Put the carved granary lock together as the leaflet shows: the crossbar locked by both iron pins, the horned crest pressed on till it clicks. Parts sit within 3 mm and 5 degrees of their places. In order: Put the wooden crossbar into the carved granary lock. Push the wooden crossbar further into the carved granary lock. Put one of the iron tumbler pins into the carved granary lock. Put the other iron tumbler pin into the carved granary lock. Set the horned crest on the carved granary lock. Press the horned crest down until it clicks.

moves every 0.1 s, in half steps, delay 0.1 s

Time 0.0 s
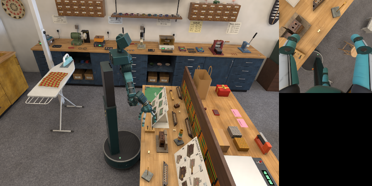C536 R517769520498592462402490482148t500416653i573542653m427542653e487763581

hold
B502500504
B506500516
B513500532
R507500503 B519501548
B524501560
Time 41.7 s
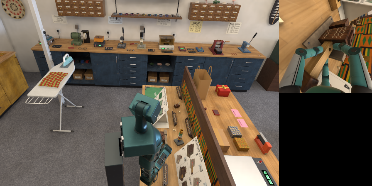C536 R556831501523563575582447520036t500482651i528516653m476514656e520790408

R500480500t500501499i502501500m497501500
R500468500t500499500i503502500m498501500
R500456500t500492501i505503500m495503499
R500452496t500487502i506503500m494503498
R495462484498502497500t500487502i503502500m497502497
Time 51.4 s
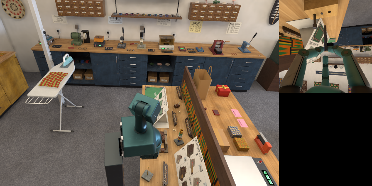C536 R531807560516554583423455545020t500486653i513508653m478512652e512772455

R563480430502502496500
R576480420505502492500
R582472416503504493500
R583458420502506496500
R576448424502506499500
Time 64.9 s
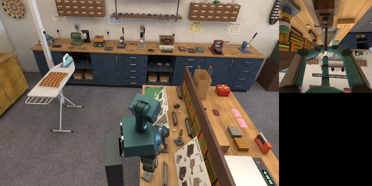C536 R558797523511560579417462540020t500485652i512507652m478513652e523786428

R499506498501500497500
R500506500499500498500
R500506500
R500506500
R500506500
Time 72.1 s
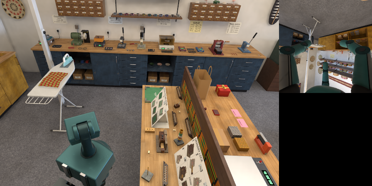C536 R371799476439560552422464449091t500447653i546527652m453527653e434786395

R503500502 B479498541
B484499533
B488499525
B492499517
R504500505 B496499509
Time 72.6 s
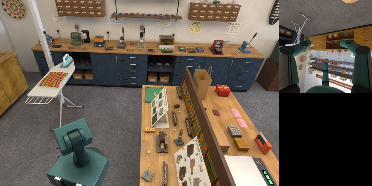C536 R352798455432560542430464438091t500447653i546527652m453527653e426787383

B502499503
B507499503
B512499505
R500502503500502500500 B517499508
B523499510
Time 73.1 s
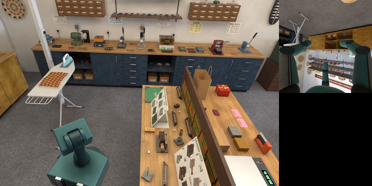C536 R352798456432560542431464438091t500447653i546527652m453527653e426787385

R500502503500500500500 B528500513
B533500515
B538500516
B542501517
B547501519
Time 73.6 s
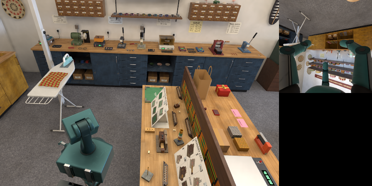C536 R353799469431560541432464436091t500447653i546527652m453527653e428787399

R500500500 B551501518
B556501518
B559502520
B562502520
B565502520
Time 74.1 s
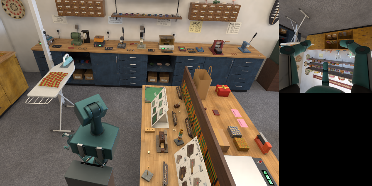C536 R352798490429560537435464433091t500447653i546527652m453527653e432787425

B568502519
B571502519
B573502519
B574503519
B575503519
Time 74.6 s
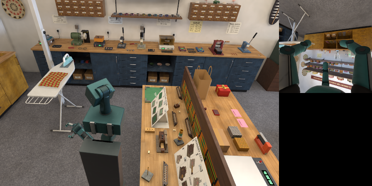C536 R350798519426560531440464428091t500447653i546527652m453527653e434787460

B577502517
B577502516
B577502518
B576502519
B576502518
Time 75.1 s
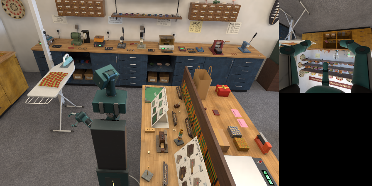C536 R346799552424560526446464424091t500447653i546527652m453527653e434787499

B575502518
B574502517
B571502516
B569501516
B567501515
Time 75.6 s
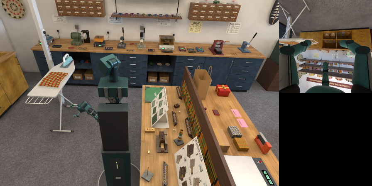C536 R340799583423560520451464420091t500447653i546527652m453527653e431787536

B564501516
B560501516
B557501514
B554501513
B550501512
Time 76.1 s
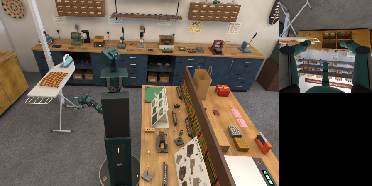C536 R333799610422560516456464418091t500447653i546527652m453527653e427787568

B545501511
B540501509
B535501508
B531501507
B526501505
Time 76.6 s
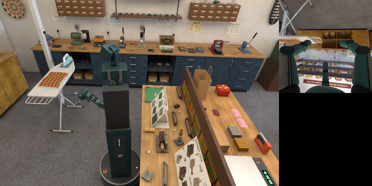C536 R327799628421560512459464416091t500447653i546527652m453527653e423787590

B520500503
B515500501
B510500502
R501498497
B505500498
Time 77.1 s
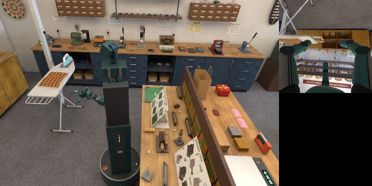C536 R325799636421560512460464415091t500447653i546527652m453527653e421787600

B512500490
B522500478
B531499465
R501504513 B540499454
R502502511 B548498447
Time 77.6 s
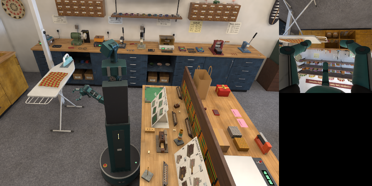C536 R327798649422560516456465417091t500447653i546527652m453527653e421787609

B555497439
B561496433
B566495429
B569495426
R503500506 B570495425
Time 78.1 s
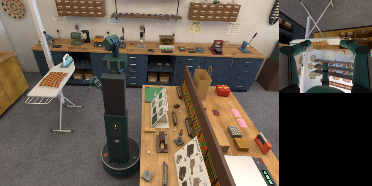C536 R344798704427560532439464429091t500447653i546527652m453527653e427787644

B571494425
B571494426
B569495430
B565495435
B560496438
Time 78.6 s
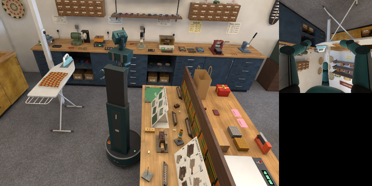C536 R382799765438560551423464448091t500447653i546527652m453527653e445787684

B554496446
B546497454
R498498493 B538497462
B529498472
R495498494 B521498482
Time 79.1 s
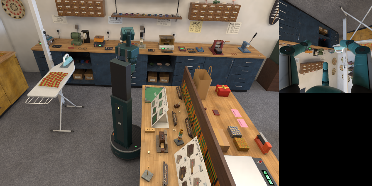C536 R419799802449560562414464464091t500447653i546527652m453527653e465787709

B511499492
R495498497
hold
hold
hold
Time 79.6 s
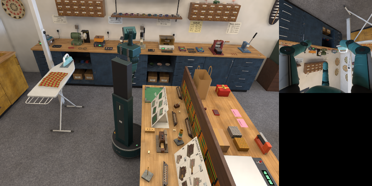C536 R426799807451560563413464467091t500447653i546527652m453527653e469787714

hold
hold
hold
hold
hold
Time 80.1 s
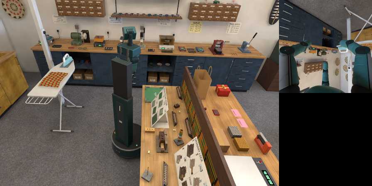C536 R426799807452560564413464467091t500447653i546527652m453527653e469787714

E494500
E477499
E453497
E425495
E398493
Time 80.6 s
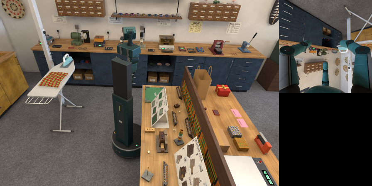C536 R426798807452560564413464467091t500447653i546527652m453527653e469787714

E373492
E353491
E337490
E327489
E323489
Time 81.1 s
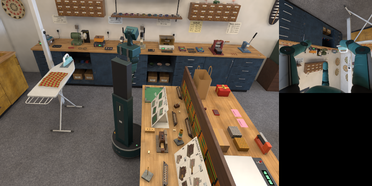C536 R426798807452560564413464467091t500447653i546527652m453527653e469787714

E324489
E332489
E346490
E364491
E386493
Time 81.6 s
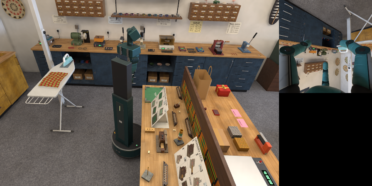C536 R426798807452560564413464467091t500447653i546527652m453527653e469787714

E413494
E443496
hold
hold
hold
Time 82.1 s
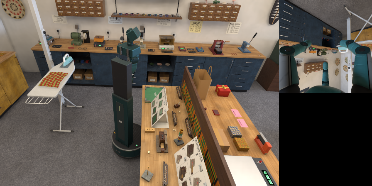C536 R426798807452560564413464467091t500447653i546527652m453527653e469787714

hold
hold
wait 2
R521502500504508505500
R546502499507518508500
R572504495510528514500
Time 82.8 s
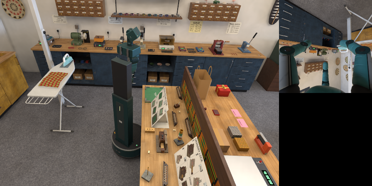C536 R427798807452559565412463469091t500447653i546527652m453527653e470787713

R590504494512534519500
R606504491515540523500
R616502490516546525500
R620502489516548525500
R620502489518550524500
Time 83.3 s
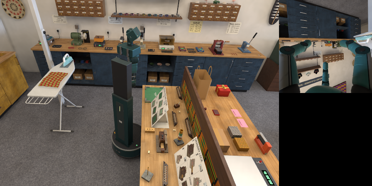C536 R452799806468543584414450492091t500447653i546527652m453527653e479790700

R619500485518550524500
R618500481518548524500
R618500477520548525500
R617502473520550525500
R614502470520550523500
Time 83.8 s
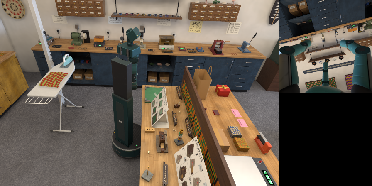C536 R485799802501524597430431518091t500447653i546527652m453527653e483790687

R614502468521550523500
R614502462523552522500
R611504458523552522500
R609504453525552522500
R608504449527552521500
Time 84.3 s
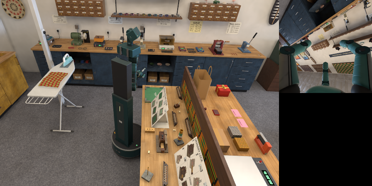C536 R516799793541509591458414528091t500447653i546527652m453527653e482789680

R606506443527552521500
R601506440529552520500
R600508437531552520500
R597508433532552517500
R594510430532554517500
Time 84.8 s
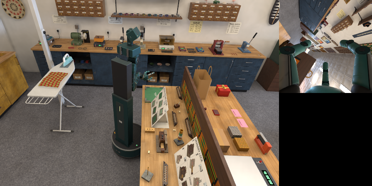C536 R545800777577500564487402516091t500447653i546527652m453527653e478789680

R593510426534554517500
R590512423536554516500
R587512420538556516500
R584514416539558513500
R580516413539558513500
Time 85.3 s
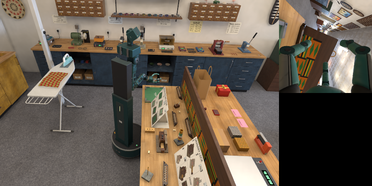C536 R570803756598500520503401485091t500447653i546527652m453527653e478790686

R576516412541556513500
R575516409541558511500
R570518406542558508500
R567520405542558508500
R562520402544558508500
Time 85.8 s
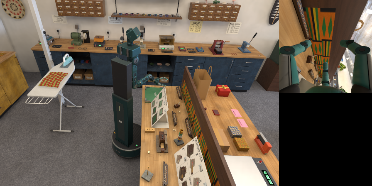C536 R590808730595512469494414450091t500447653i546527652m453527653e485790695

R557520399543558506500
R555520398543558504500
R552518397542558502500
R549520393542558500500
R545522393539556499500
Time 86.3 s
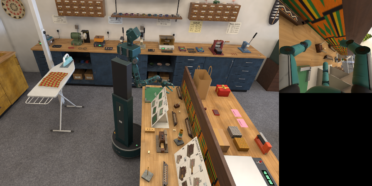C536 R605814702567535435464438430091t500447653i546527652m453527653e500788701

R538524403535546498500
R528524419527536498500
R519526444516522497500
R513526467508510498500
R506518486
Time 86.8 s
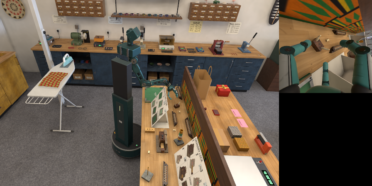C536 R613821679540554426437458435091t500447653i546527652m453527653e514784698

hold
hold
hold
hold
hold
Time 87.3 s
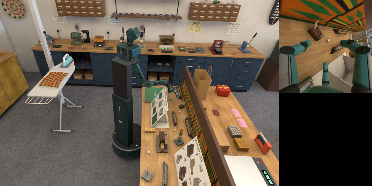C536 R614823677540554426436459435091t500447653i546527652m453527653e515784698

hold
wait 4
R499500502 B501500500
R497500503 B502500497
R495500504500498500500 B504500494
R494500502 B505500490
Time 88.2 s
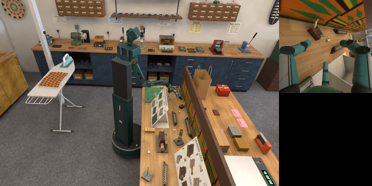C536 R614823677539554426436459435091t500447653i546527652m453527653e515784698

R492500502500496500500 B507500488
R489500506500496500500 B509500485
R489500510500494500500 B510500484
R488500515500494500500 B510500483
R485500518498494501500 B511500481
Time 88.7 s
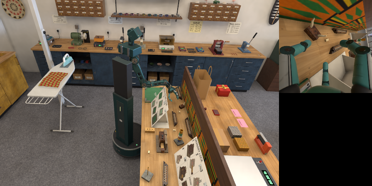C536 R614823674538555425435459436091t500447653i546527652m453527653e515785698

R486498518498492501500 B511500479
R486500519500492500500 B511500479
R486500519500492500500 B511500478
R487500521500492500500 B511500479
R488502523500492500500 B510500481
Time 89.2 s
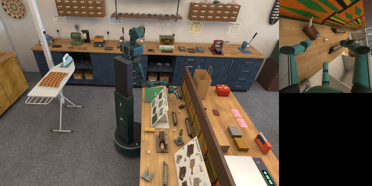C536 R614823672537554425434458437091t500447653i546527652m453527653e515787700

R491500524500494500500 B508500484
R491500522500494500500 B507500486
R494498519500494500500 B505500488
R498500517500494500500 B503500491
R498500514
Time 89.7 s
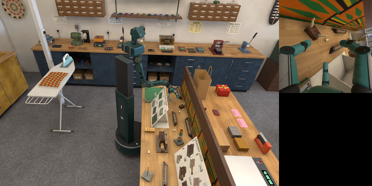C536 R614823674538554425435458437091t500447653i546527652m453527653e515788702

R499500514500498500500
R499500512500498500500
R499500507
R500500504500498500500
hold
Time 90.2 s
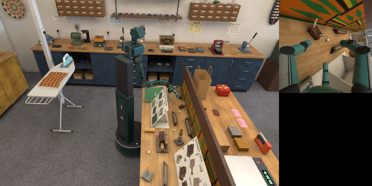C536 R614823677539554426436458436091t500447653i546527652m453527653e514788703

R501500502
hold
R501500502
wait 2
R519498501497500499500
R539494502496498497500
R556492502496498497500
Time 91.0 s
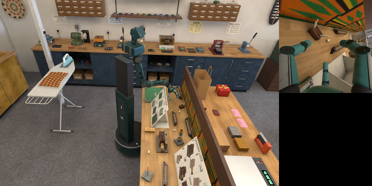C536 R615823677540554425436458436091t500447653i546527652m453527653e515788703

R559494500496498497500
R548500497496498497500
R530508493497498499500
R512508493
hold
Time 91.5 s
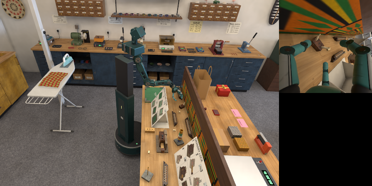C536 R628823676542550424437456436091t500447653i546527652m453527653e527784704

hold
hold
hold
hold
hold
R504514491
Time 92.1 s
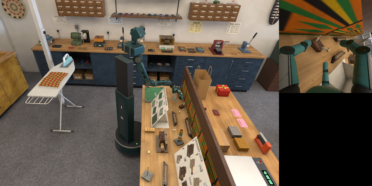C536 R628823676542550424437457436091t500447653i546527652m453527653e527784704

R510532481
R518544470
R521550464
R523550458
R523546458
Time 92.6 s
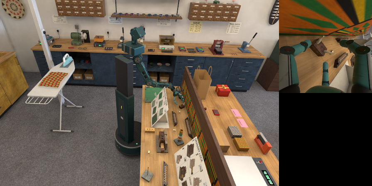C536 R632833669542550424437456436091t500447653i546527652m453527653e531782702

R521534464
R514524472
R508512485
hold
hold
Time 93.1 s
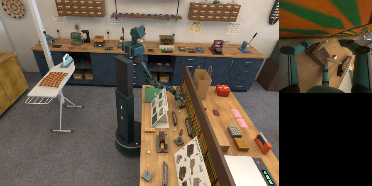C536 R636840662542550424437456436091t500447653i546527652m453527653e540777698

hold
Rt500513500m509495500
Rm512493500
hold
hold
R500498500499500498500t500504499m507496499
